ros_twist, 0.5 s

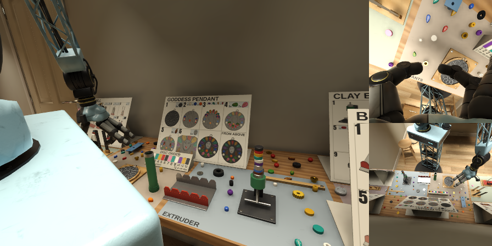R 288 601 890, 9 3 -100, 76 -65 5, 30, tips 0 -28 158, 30 124 157, 0 26 160, -30 123 159. Camera 153 -163 1141, 59 77 -26, 78 -62 -8

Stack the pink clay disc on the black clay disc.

twist: {linear: {x: -0.088, y: 0.201, z: -0.092}, angular: {x: 0.02, y: -0.02, z: -0.40}}
gripper: {position: 0.030}
thumb: {thumb_x: 0.000, thumb_y: 0.000, thumb_z: 0.000}
index: {index_x: 0.000, index_y: 0.000, index_z: 0.000}
middle: {middle_x: 0.000, middle_y: 0.000, middle_z: 0.000}
ring: {ring_x: 0.000, ring_y: 0.000, ring_z: 0.000}
